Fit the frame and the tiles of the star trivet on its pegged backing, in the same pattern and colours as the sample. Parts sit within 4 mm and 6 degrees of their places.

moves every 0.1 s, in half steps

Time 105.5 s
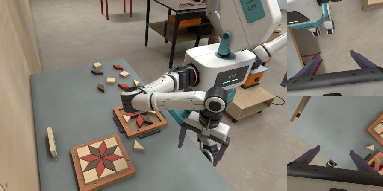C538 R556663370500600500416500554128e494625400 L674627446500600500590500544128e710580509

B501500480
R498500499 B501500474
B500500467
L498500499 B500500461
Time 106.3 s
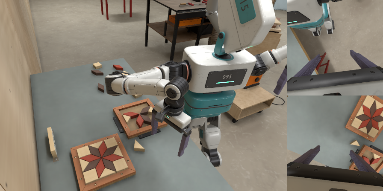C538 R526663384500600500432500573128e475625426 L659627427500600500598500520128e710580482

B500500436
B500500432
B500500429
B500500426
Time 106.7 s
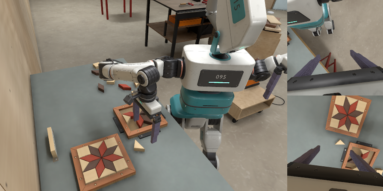C538 R504663401500600500449500586128e463625452 L644627415500600500600500499128e705580458

R499500502 B500500423
B500500421
B500500420
B500500419
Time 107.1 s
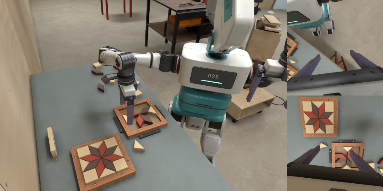C538 R484663426500600500472500596128e457625486 L622627405500600500597500474128e693580433

B500500418
B500500417
B500500418
B500500419
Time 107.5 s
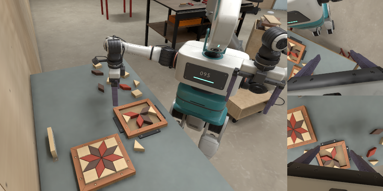C538 R470663457500600500497500600128e459625521 L599627401500600500587500451128e674580410

L500500500 B500500420
B500500422
B500500425
B500500428
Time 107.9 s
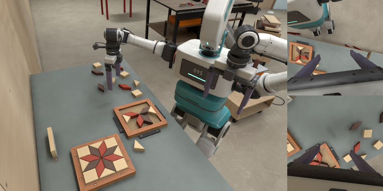C538 R464663488500600500521500598128e470625553 L576627403500600500573500431128e651580393

B500500431
B500500434
B500500438
B500500443
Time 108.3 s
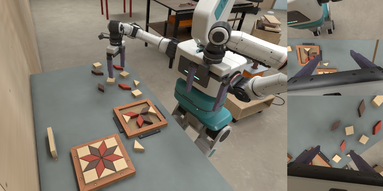C538 R466663514500600500540500592128e485625578 L558627409500600500557500418128e629580384

B500500448
R499500497 B500500453
B500500459
B500500465
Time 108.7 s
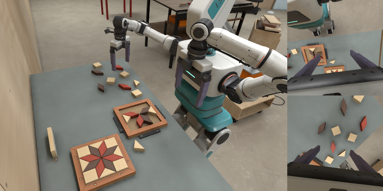C538 R470663532500600500553500585128e498625593 L547627415500600500545500411128e612580380

B500500470
B500500476
L501500498 B500500483
R499500497 B500500489
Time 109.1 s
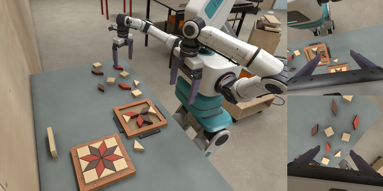C538 R472663540500600500558500581128e506625600 L542627418500600500539500408128e603580379

hold
hold
hold
hold
hold
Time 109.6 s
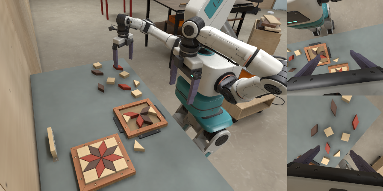C538 R473663540500600500559500581128e506625601 L541627418500600500539500408128e602580379

R508500498500508500460 L506500487500494500500
R522502495500518500460 L512500470500486500500
R542510489500534500460 L520500444500476500500
R561526486500550500500 L528500421500466500500
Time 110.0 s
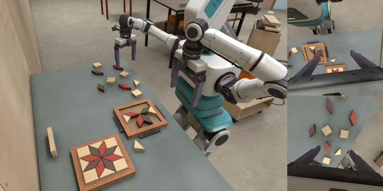C538 R478665539500600500570500571114e508625602 L544627411500600500548500413128e606583376

R571556485500558500460 L536506397500456500500
R572580483498560499460 L539514385500450500500
R561592486498550499500 L541536382498448499500
R543590491499536497500 L542562383498448499500
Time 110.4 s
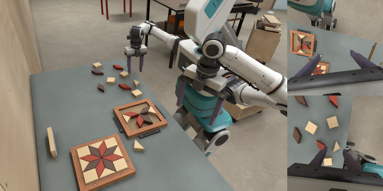C538 R492681536499600500593501536056e512629606 L552631387500600501577501436128e617597367

R522566495499520497500 L540590386498450499500
R507538497 L537608396498454499500
R500518500 L529608419498466499500
L520594444498476499500
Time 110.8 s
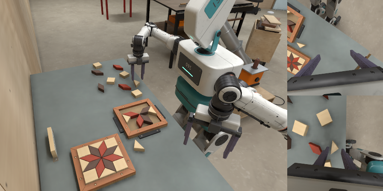C538 R495691535500600500596500528052e514632608 L561653365500600501594501465128e628620361

L509566470497486498500
L502540489
R500500500 L501518498
hold
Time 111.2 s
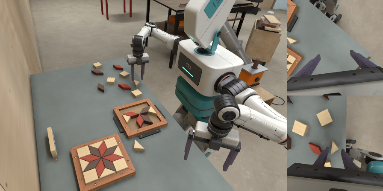C538 R495691535500600500596500528052e514632608 L562663361500600500596500471128e630626361

hold
hold
R500510500
R503520499
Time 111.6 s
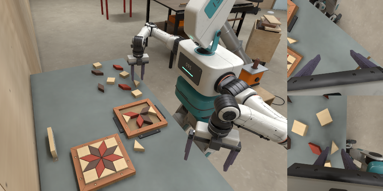C538 R495692535500600500596500528052e514632608 L562663361500600500596500471128e630626361

R503526499500498500500
R500526500
R500518500
R500512500
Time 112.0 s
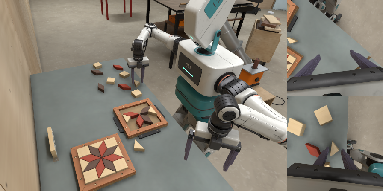C538 R496697535500600500596500529052e514633608 L562663361500600500596500471128e630626361

R500506500
hold
hold
R500500500500500500473
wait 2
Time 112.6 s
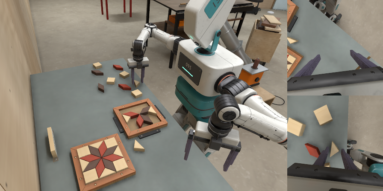C538 R496698535500600500596500529052e514633608 L562663361500600500596500471128e630626361

hold
hold
hold
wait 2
R500484500
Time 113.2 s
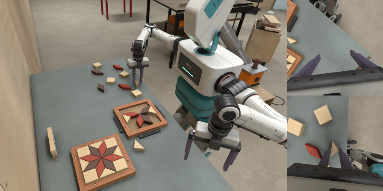C538 R496698535500600500596500529035e514633608 L562663361500600500596500471128e630626361

R501466498
R501446494500498500500
R503434483500492500500e479476480
R505450458500478500500
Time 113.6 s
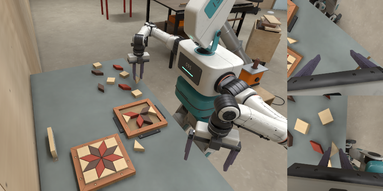C538 R496687533500600500595500532035e512630606 L562663361500600500596500471128e630626361

R507474432500464500500
R511490406500452500500
R513498388500442500500
R516502380500438500500
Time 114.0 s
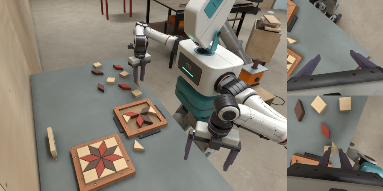C538 R498683514500600501578499563035e496626588 L562663361501600500596499471128e630626361

R515500377498436499500e439484375
R516500376497436501500e453484374
R516500376497436501500
R516500376497436501500
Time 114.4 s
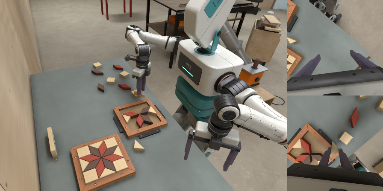C538 R502683486500600501539499592035e484623558 L562663361501600500596499471128e630626361

R515500377497436501500
R515500377497436501500
R514500379497436501500
R512500383497440501500
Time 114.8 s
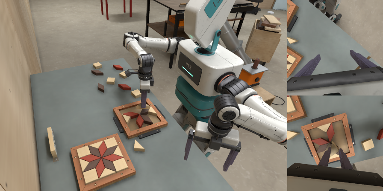C538 R506683459500600501490499599035e485623530 L562663361501600500596499471128e630626361

R511502391497446501500
R509510418497458501500
R504520444497470501500
R500522469497484501500
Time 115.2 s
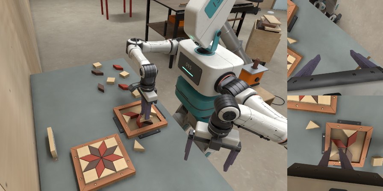C538 R509685441501600501458500591035e490624513 L562663361501600500596499471128e630626361

R497518489499494502500
R497510498
hold
hold
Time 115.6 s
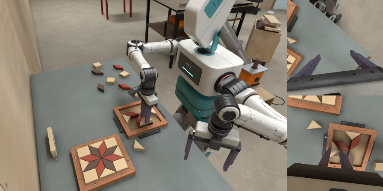C538 R508688439500600500455500589035e490626512 L562663361500600500596500471128e630626361

hold
R502500501
R504502500
R504506500
R502510501
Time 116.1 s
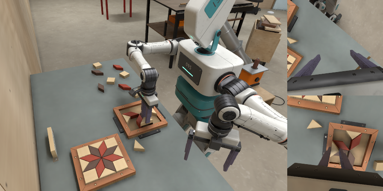C538 R509689439500600500455500589035e490626512 L562663361500600500596500471128e630626361

R500510500
R500510500
R500512500
R500512500
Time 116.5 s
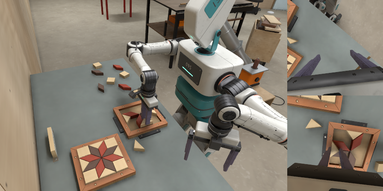C538 R509691439500600500455500590035e490627512 L562663361500600500596500471128e630626361

R498510499
R498510499
R500508500500500500510
R502504501500500500506
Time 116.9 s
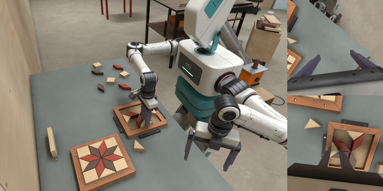C538 R509693439500600500455500590035e490628512 L562663361500600500596500471128e630626361

hold
R500500500
hold
hold
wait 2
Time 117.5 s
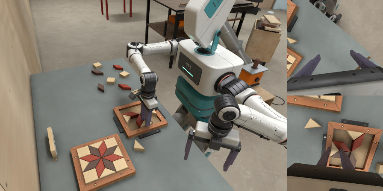C538 R509693439500600500455500590041e490628512 L562663361500600500596500471128e630626361

R499488502500498500527
R495476508
R483470527500492500500
R471472550500484500500
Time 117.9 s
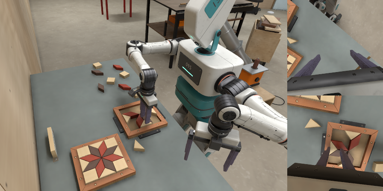C538 R507689442500600500453500588053e489626515 L562663361500600500596500471128e630626361

R456482579500476500500
R443494599501470498500
R436500611501468498500
R433502616501466498500
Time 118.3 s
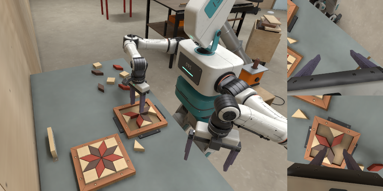C538 R495687462500600499435500576068e483627537 L562663361500600500596500471128e630626361

R434500617502464501500
R434500617502464501500
R433500616503464499500
R432500618503464499500
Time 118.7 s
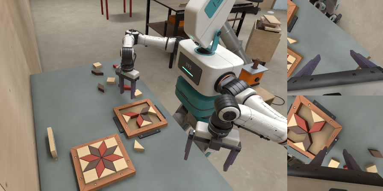C538 R480687489500600499417500555068e485629563 L562663361500600500596500471128e630626361

R432500618502464501500
R433500616502464501500
R433500616502464501500
R433500616503464499500e541498570
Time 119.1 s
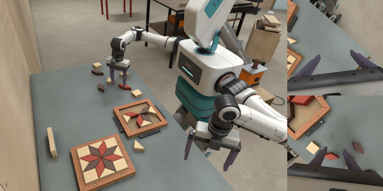C538 R465687515500600499405500530068e493631584 L562663361500600500596500471128e630626361

R436500611503464499500
R442500601502468501500
R456508579500476500500
R469516554500482500500
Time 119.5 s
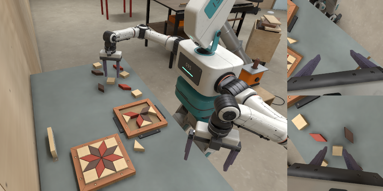C538 R453687537501600499400501508068e500632594 L562663361500600500596500471128e630627361

R483518527502490501500
R495516508
R499510502
hold
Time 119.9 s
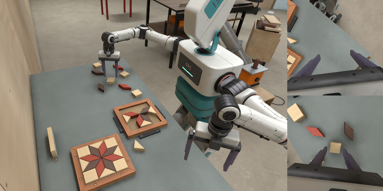C538 R450691540501600500400501503068e501633595 L562663361500600500596500471128e630627361

hold
hold
R499510497
R499522497500498500500
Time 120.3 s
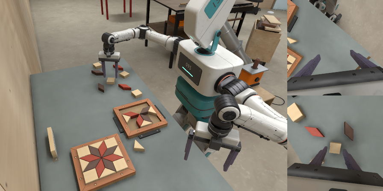C538 R450692540500600500400500503068e501633595 L562663361500600500596500471128e630627361

R500528500
R500526500
R500520500
R500514500
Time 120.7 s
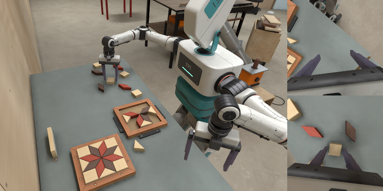C538 R450697540500600500400500503068e501635595 L562663361500600500596500471128e630627361

hold
hold
R500500500500500500473
hold
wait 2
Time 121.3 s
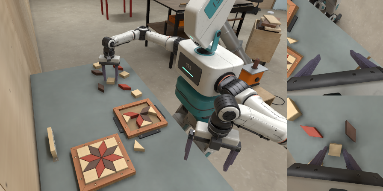C538 R450698540500600500400500503067e501635595 L562663361500600500596500471128e630627361

hold
hold
hold
hold
R500484500
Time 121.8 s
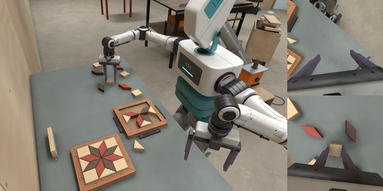C538 R450698540501600500400501502050e501635595 L562663361500600500596500471128e630627361

R501466498
R504444493
R508434484500498500500
R514450462500492500500
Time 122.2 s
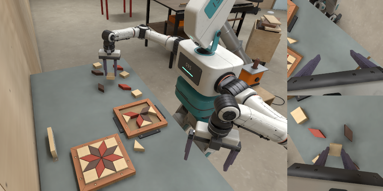C538 R452686537500600500400500501050e500632594 L562663361500600500596500471128e630626361

R523474437500488500500
R532490411502484501500e467488454
R539498392500480500500e463484442
R543500385498480499500e461492431
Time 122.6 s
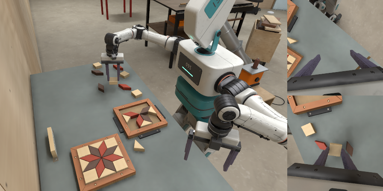C538 R459684517500600501401500488050e493629585 L562663361501600500596499471128e630626361

R543500385498480499500e462498425
R544500384500478500500e464494414
R544500384500478500500
R542500383497480501500
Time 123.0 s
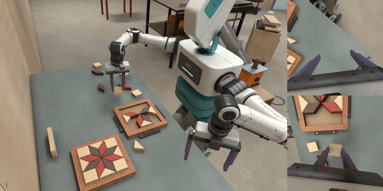C538 R469684491500600501404500472050e485628565 L562663361501600500596499471128e630626361

R541500384497480501500
R540500391498480499500
R538502401498482499500
R529510424499486502500
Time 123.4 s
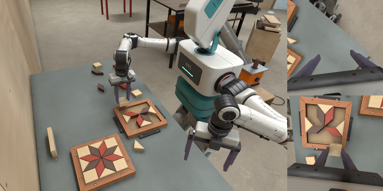C538 R478684467500600501409501458050e483628543 L562663361501600500596499471128e630626361

R518518448499490502500
R510520473
R504518490498498499500
R501512498
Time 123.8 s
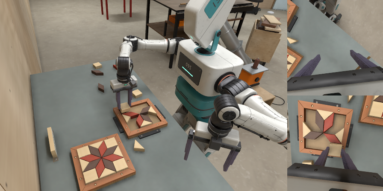C538 R480688462500600500411500455050e483630537 L562663361500600500596499471128e630626361

hold
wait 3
R500500500
R500504500
R500510500
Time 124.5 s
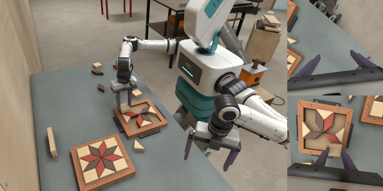C538 R480689462500600500411500455050e483630537 L562663361500600500596500471128e630626361

R499512502
R500510500
R500510500
R500512500
